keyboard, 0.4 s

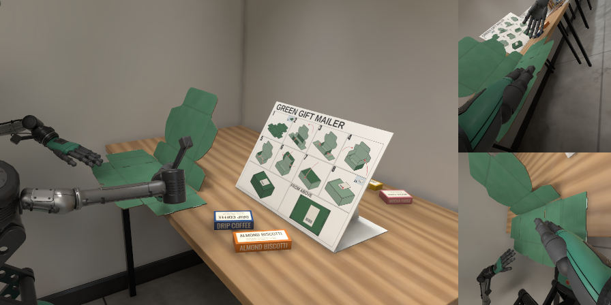R -228 355 895, -84 -5 54, 42 56 71, 30, tips 55 104 74, 27 144 97, 5 153 102, -17 144 98, -40 123 85. L -515 477 1145, 27 96 -8, -91 28 30, 29, tips 55 -104 74, 27 -143 97, 5 -153 102, -18 -145 97, -40 -123 85. Base. Camera 1265, 0 32 95, 100 -1 0

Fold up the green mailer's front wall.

L> z59 thumb -28 101 47 index -6 34 25 middle -1 40 21 ring 5 31 21 little 9 14 14
